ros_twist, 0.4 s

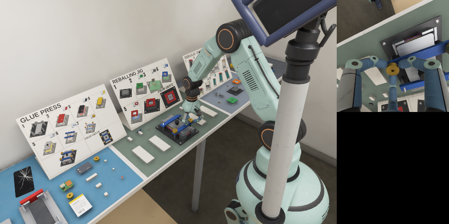R 428 -114 52, -1 0 -100, 86 51 0, 28, tips 0 -22 133, 19 11 132, -19 11 132. Base. Camera -95 710 839, 51 -62 -59, -78 -63 -1

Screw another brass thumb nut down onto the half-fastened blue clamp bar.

twist: {linear: {x: 0.000, y: 0.000, z: 0.000}, angular: {x: 0.01, y: -0.01, z: 2.25}}
gripper: {position: 0.028}
thumb: {thumb_x: 0.000, thumb_y: 0.000, thumb_z: 0.000}
index: {index_x: 0.000, index_y: 0.000, index_z: 0.000}
middle: {middle_x: 0.000, middle_y: 0.000, middle_z: 0.000}
cmd_vel: {linear: {x: 0.000, y: 0.000}, angular: {z: 0.000}}
